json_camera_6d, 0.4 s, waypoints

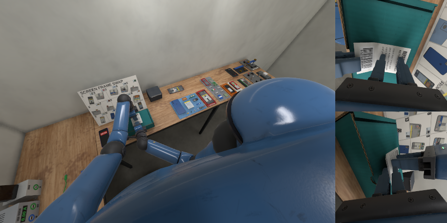R -223 94 829, -37 -41 83, -20 -84 -50, 10. L -254 45 876, 6 52 85, -42 -76 50, 28. Base. Camera 835, 0 -55 -83
{"right": {"position": [-0.223, 0.094, 0.829], "rotation": [-0.907, 0.351, -0.232, -0.198, -0.842, -0.501], "gripper": 0.010}, "left": {"position": [-0.254, 0.045, 0.876], "rotation": [-0.907, 0.382, -0.175, -0.416, -0.761, 0.497], "gripper": 0.028}, "base": [0.000, 0.000, 0.000]}

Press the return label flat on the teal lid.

{"right": {"position": [-0.221, 0.096, 0.827], "rotation": [-0.907, 0.351, -0.232, -0.198, -0.844, -0.499], "gripper": 0.010}, "left": {"position": [-0.254, 0.049, 0.881], "rotation": [-0.907, 0.384, -0.170, -0.415, -0.757, 0.504], "gripper": 0.028}, "base": [0.000, 0.000, 0.000]}
